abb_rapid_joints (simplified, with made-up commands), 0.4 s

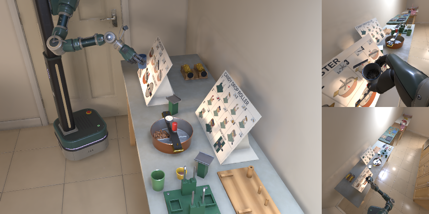R joints -41 28 53 114 20 -51 94, 283 -628 211, 70 -10 -71, -14 -99 0, 51, tips 15 12 124, 24 78 125, 6 77 125, -10 43 56, -22 42 51. Torso joints 845. Base. Camera -507 -2106 1048, 43 69 -58, 85 -53 0
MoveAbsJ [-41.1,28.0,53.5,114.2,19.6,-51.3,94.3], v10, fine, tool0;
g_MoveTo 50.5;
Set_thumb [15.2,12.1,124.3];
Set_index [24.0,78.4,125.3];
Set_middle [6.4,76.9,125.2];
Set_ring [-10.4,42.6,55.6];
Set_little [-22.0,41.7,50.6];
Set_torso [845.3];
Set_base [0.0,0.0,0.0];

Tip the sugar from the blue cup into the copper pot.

MoveAbsJ [-42.1,30.1,54.3,110.5,22.8,-48.4,92.5], v50, fine, tool0;
g_MoveTo 35.6;
Set_thumb [16.4,30.4,121.7];
Set_index [23.4,70.7,124.5];
Set_middle [6.2,65.9,122.4];
Set_ring [-10.6,42.8,55.4];
Set_little [-21.2,40.9,51.4];
Set_base [0.0,-0.1,0.0];
